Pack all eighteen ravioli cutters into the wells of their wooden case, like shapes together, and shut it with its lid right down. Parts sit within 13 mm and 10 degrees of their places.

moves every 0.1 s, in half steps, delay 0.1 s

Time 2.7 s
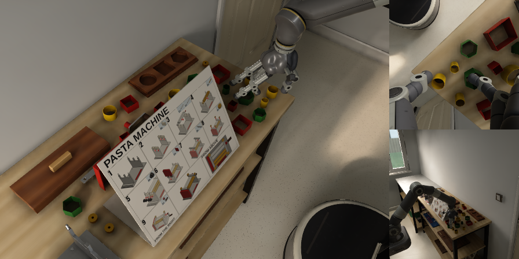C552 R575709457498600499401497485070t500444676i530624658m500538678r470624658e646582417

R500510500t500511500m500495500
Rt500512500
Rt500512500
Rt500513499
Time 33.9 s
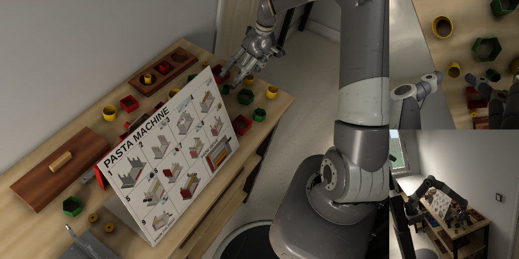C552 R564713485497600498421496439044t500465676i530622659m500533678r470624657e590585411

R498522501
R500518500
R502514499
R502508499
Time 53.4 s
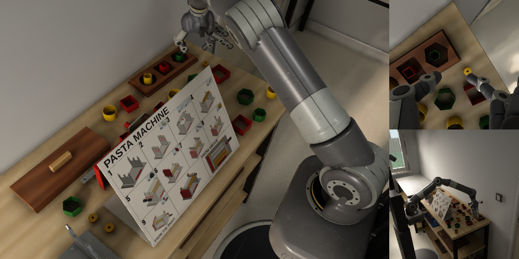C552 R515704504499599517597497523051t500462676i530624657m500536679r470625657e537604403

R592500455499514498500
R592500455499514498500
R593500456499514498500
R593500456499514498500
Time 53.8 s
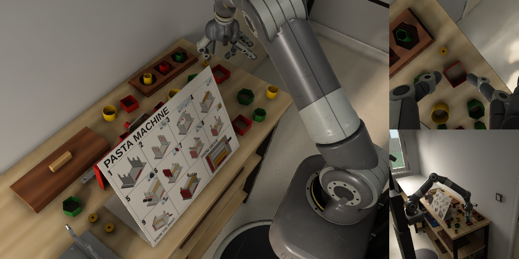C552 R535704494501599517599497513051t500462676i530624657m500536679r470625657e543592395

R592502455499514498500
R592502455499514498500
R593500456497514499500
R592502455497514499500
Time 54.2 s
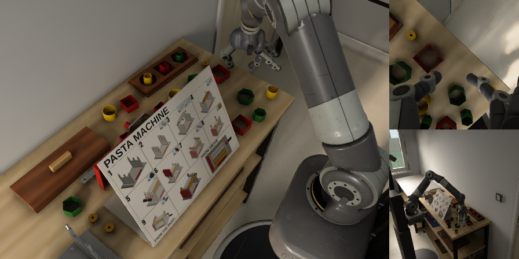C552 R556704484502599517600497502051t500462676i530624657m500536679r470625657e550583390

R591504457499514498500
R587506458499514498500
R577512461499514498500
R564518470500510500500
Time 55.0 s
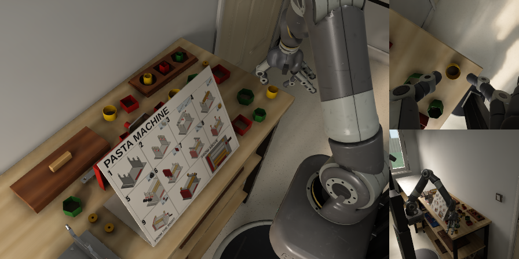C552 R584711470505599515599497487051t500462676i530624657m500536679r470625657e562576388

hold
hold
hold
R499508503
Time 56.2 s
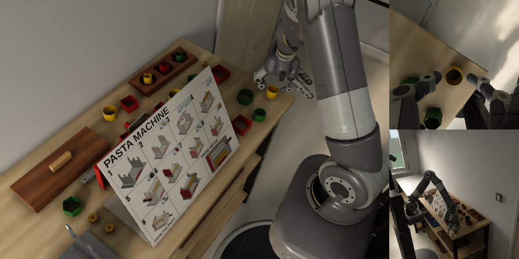C552 R584718470505599515599497488051t500462676i530624657m500536679r470625657e561579393

hold
Rt500505500m500495500
Rt500507500m500493500
Rt500503499i500498502m500496499r500498502
Rt500503500i500500499m500497500r500500499
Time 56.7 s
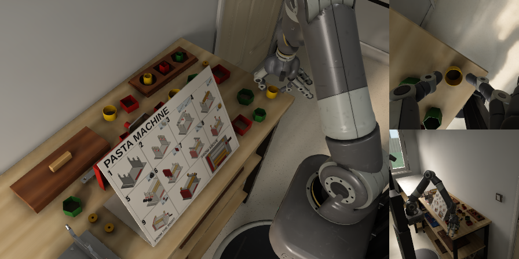C552 R584718470505599515599497488045t500465676i530624657m500533679r470625657e561579393

Rt500506500m500494500
Rt500505500i500501499m500495500
Rt500505500m500495500r500503497
Rt500501499i500499501m500497499r500503497
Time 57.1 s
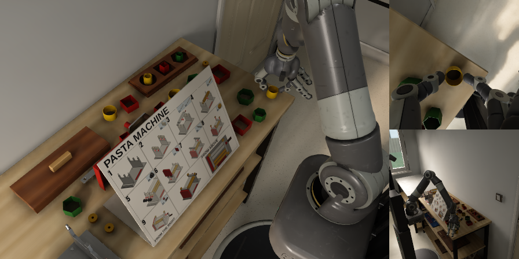C552 R584718470505599515599497488036t500469676i530625657m500529679r470620661e561579393

R500498500i500495505r500502499
R500486500i500493506r500501499
R499468498i500494505r500500499
R497452499i500498502r500499501
R493444500r500496503
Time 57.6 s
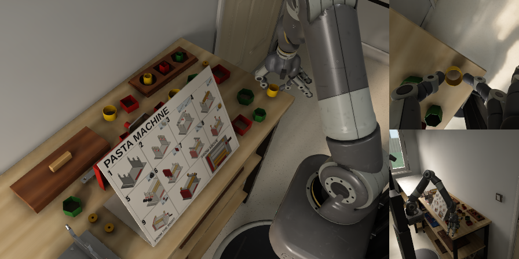C552 R584715470505599515599497488036t500469676i530617663m500528678r470620661e561578391

R478452502
R458464505r500498502
R433476506r500498501
R414486506
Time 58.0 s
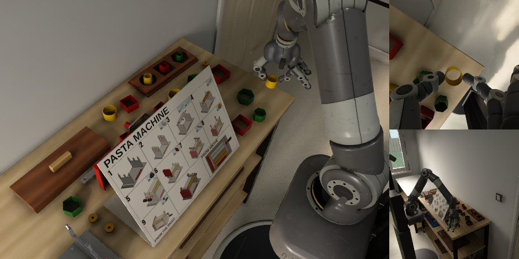C552 R579704471505599516599497488036t500469676i530618663m500528678r470617663e561574384

R404492508i500501499r500499500
R401494507r500500499
R399494508
R399496508
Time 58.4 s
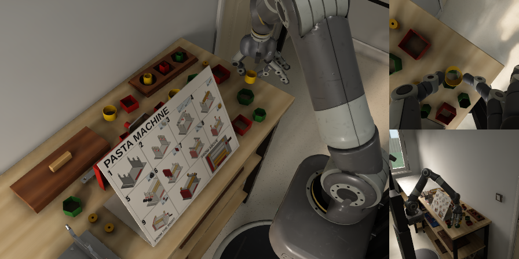C552 R558702472506599515599496488036t500469676i530618663m500528678r470615664e552577381

R398496507
R398496507
R398496507
R398498510501500502500
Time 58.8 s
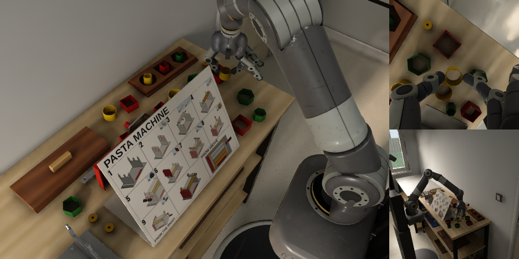C552 R536701474506599515599496487036t500469676i530617664m500528678r470615664e542583379

R399498508
R399498508
R399496508
R399498508
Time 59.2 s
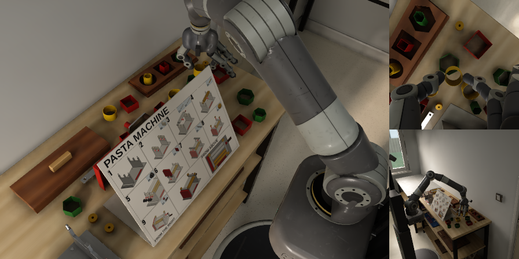C552 R513700476506599515599496487036t500469676i530617664m500528678r470615664e532590379

R398498507
R398498507
R399500508
R406504509
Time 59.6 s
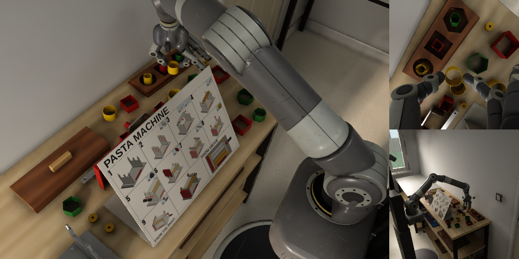C552 R490699478506599515599496487036t500469676i530617664m500528678r470615664e524601381

R423512508
R440520506
R463526504
R480528503
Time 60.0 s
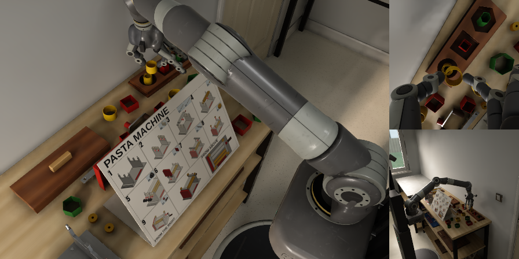C552 R474701479506599515599496487036t500469676i530617664m500528678r470615664e518613386

R493518500
hold
hold
hold
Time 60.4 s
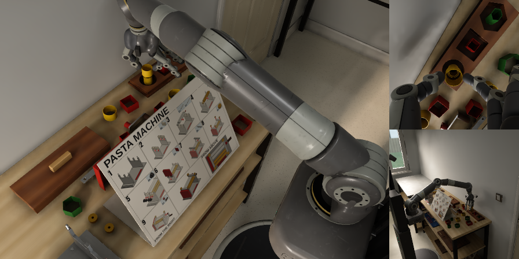C552 R470706479505599515599497487036t500469676i530617664m500528678r470615664e517616387

R500500500500502500500
R501502502
R503506501
R502510499497500499500
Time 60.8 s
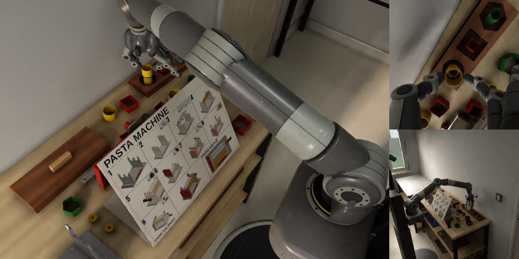C552 R470706479505599515599497486036t500469676i530617664m500528678r470615664e517617387

R500512500
R501514502
R500516500
R500516500
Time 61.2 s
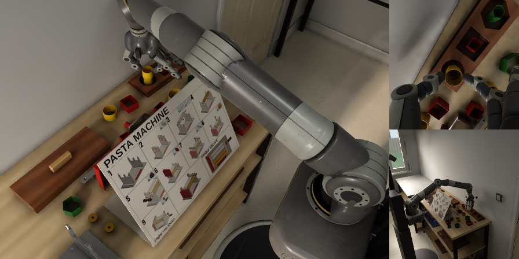C552 R470709479506599514599496486036t500469676i530617664m500528678r470615664e517618388

R500520500
R500522500
R500522500
R500518500
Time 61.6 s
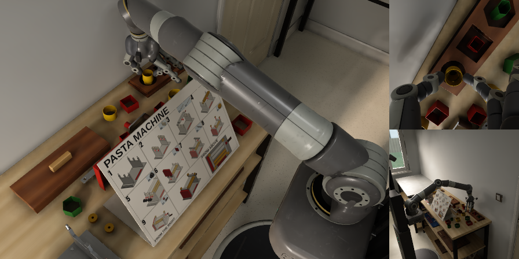C552 R470713479506599514599496486036t500469676i530617664m500528678r470615664e516620388

R502512499
R502506499
hold
R498500501
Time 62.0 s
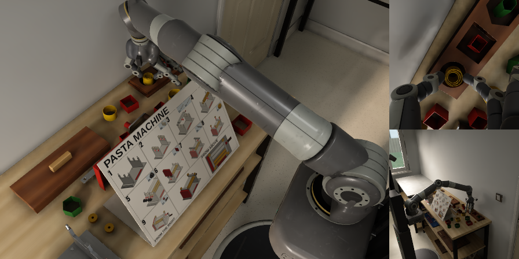C552 R470716479506599514599496486036t500469676i530617664m500528678r470615664e516621388

hold
hold
Rt500501500i500501499m500499500
R500498500t500501500i500501500m500500501
Rt500498500m500502500
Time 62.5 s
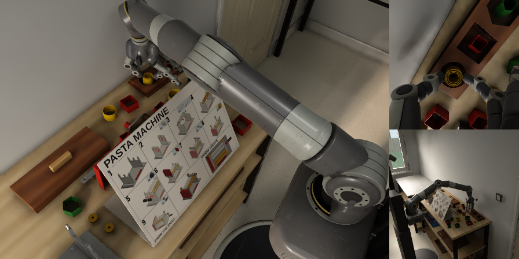C552 R470716479506599514599496486036t500469676i530616664m500528678r470615664e516621389

Rt500497500i500501499m500503500
Rt500495500m500504499
Rt500492500i500503498m500509500r500503498
Rt500492500i500505496m500509500r500506496
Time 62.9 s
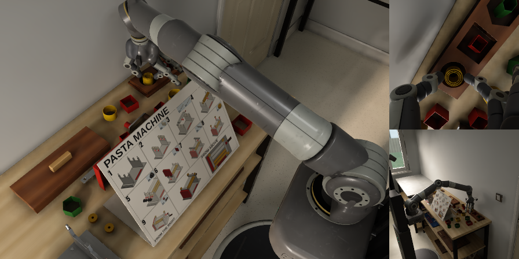C552 R470716479506599514599496486041t500466676i530616664m500531679r470615664e516621389

Ri500506495
Ri500505496r500505496
Rr500504497
R502492499i500502498
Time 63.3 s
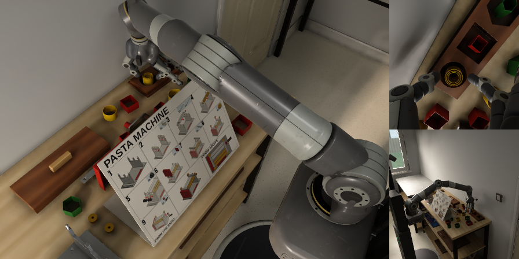C552 R470716479506599514599496486056t500459676i530622659m500539678r470621660e516621389

R502480499
R499464498i500502498r500501499
R500454496500498500500i500504497
R497456483
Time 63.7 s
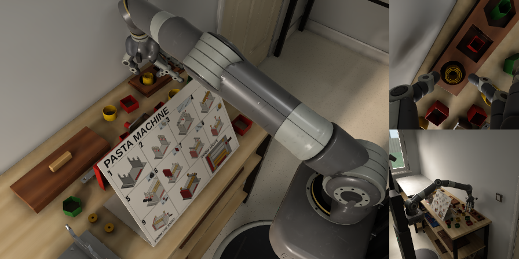C552 R470712479505599514599496486057t500459676i530622660m500540678r470624657e517619388

R490466469502498499500i500502498
R478480450i500501499
R469492435501498497500
R458498425
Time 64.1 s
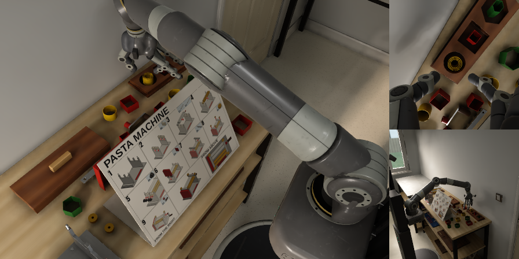C552 R467704473505599515599497488057t500459676i530625657m500540678r470625657e517613382

R450500423498498497500
R444502422
R443504423501500497500
R443504427501502497500
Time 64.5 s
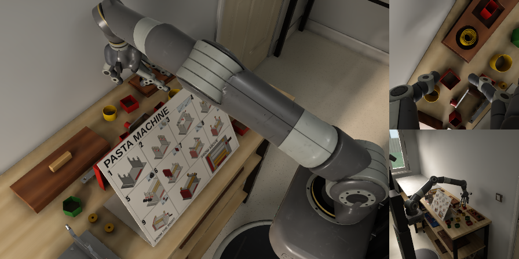C552 R457704455507599515599495489057t500459676i530625657m500540678r470625657e513612371

R442506437500502496500
R449514452498504497500
R458522467499504498500
R472526482
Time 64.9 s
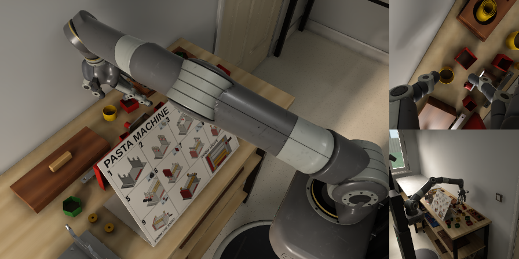C552 R444706441510598515599492487057t500459676i530625657m500540678r470625657e509618365

R486530492
R494524499
hold
hold
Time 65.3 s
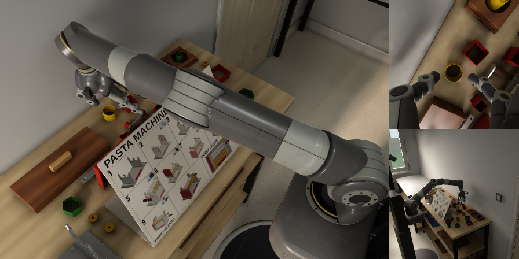C552 R440712439510598515599492486057t500459676i530625657m500540678r470625657e506623366

hold
R500500500
R502506499
R504514500499500498500
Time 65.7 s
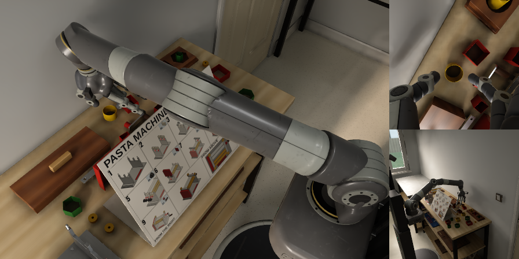C552 R440712439510598515599492486057t500459676i530625657m500540678r470625657e507623365

R504520500
R502524499
R501522497
R502518499
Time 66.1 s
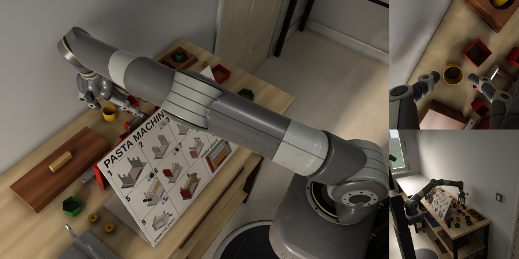C552 R441716439511598514599491486057t500459676i530625657m500540678r470625657e506625366

R500512500
R500506500
hold
hold
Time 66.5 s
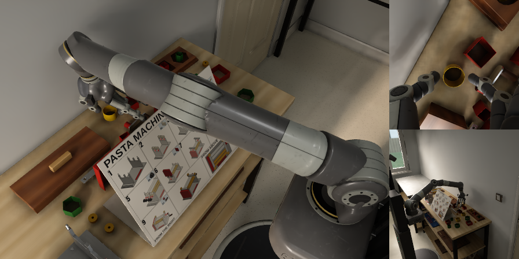C552 R441719438511598514599491486057t500459676i530625657m500540678r470625657e506626366

hold
Rt500508500m500491500
Rt500502500i500499501m500497499r500499501
Rt500502500i500496504m500496499r500496504
Rt500505500i500499500m500494500r500500501
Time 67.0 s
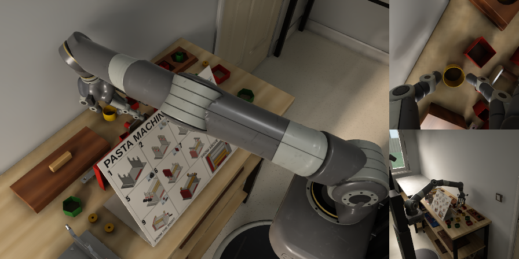C552 R441719438511598514599491486049t500462676i530625657m500535678r470624657e506626365

Rt500505500i500501499m500495500
Ri500502498
Rt500501500m500499500r500501499
Rt500501499i500497502m500496499r500499500
R501492502i500495505r500498501
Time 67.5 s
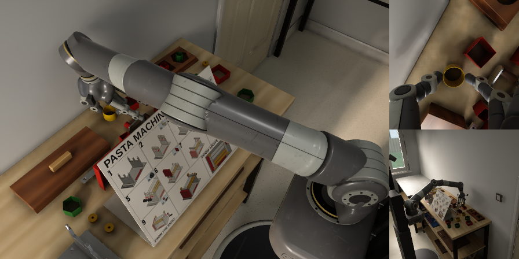C552 R441719438511598514599491486043t500465676i530625657m500532678r470623658e506626365

R501478502t500502499i500494505r500498502
R500460500i500495504
R502444499
R509442504i500497502r500501499
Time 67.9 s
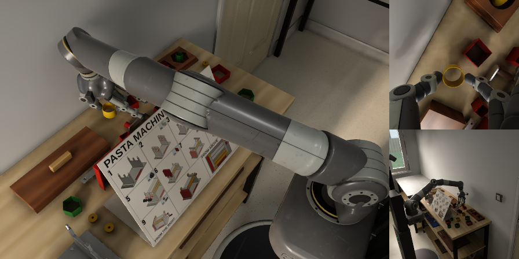C552 R441714439511598514599491486043t500465675i530619662m500531678r470619663e506624365

R524454511
R537466526500500500500
R551478544501498502500
R559486560
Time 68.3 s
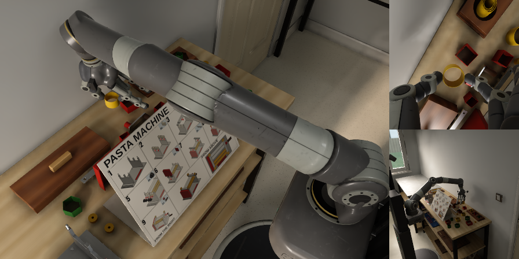C552 R446704441510598515599492487043t500465675i530616664m500531678r470617664e509616365

R562490572
R560492581499500498500
R558492582
R552494580
